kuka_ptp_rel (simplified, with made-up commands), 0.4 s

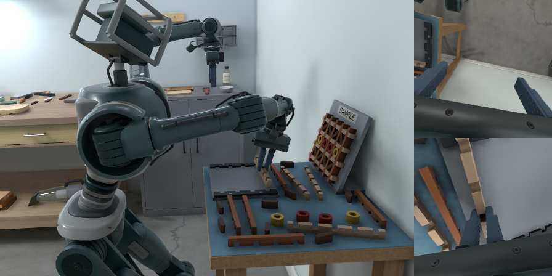R joints 100 -3 -105 65 119 -88 -27, 445 63 45, -26 -1 -97, -97 0 26, 11. L joints 14 129 6 108 133 -98 18, 307 394 281, 0 0 -100, 0 100 0, 110. Torso joints 326. Base. Camera 235 -1035 491, 3 96 -29, 100 -4 -3

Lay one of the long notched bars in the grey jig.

R: PTP_REL {A1 -0.34, A2 0.05, A3 -0.13, A4 0.31, A5 -0.26, A6 0.38, A7 0.19}
R: GRIP(0.0)
